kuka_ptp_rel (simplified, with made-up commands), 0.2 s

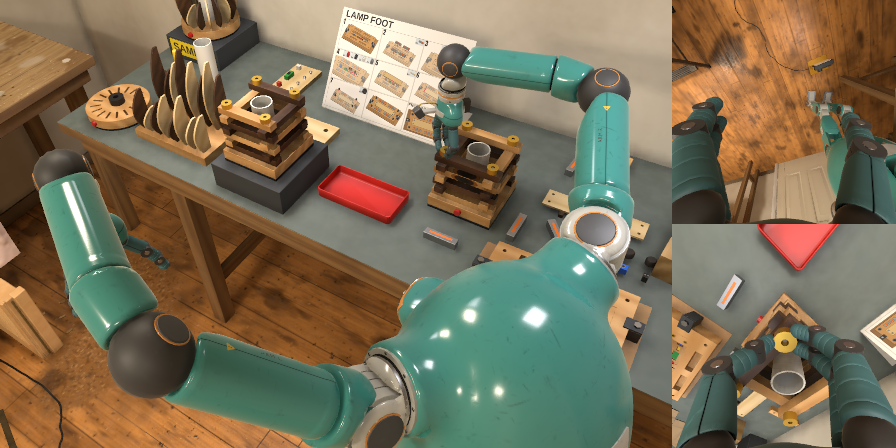R joints 106 76 -88 88 107 -87 55, 508 -325 185, -1 0 -100, 93 -37 -1, 16, tips 0 -18 145, 12 15 146, -12 16 146. L joints -6 137 20 77 135 -95 94, 401 457 358, 0 -1 -100, 0 -100 1, 126, tips 0 75 145, 12 -74 147, -12 -74 147. Torso joints 472. Base. Camera -316 449 1112, 60 -34 -73, -53 -84 -5

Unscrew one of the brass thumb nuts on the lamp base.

R: PTP_REL {A1 -1.67, A2 0.19, A3 2.73, A4 0.33, A5 -1.19, A6 -1.12, A7 -24.71}
R: GRIP(1.1)
L: PTP_REL {A1 0.12, A2 -0.01, A3 -0.02, A4 0.07, A5 -0.02, A6 -0.03, A7 0.06}
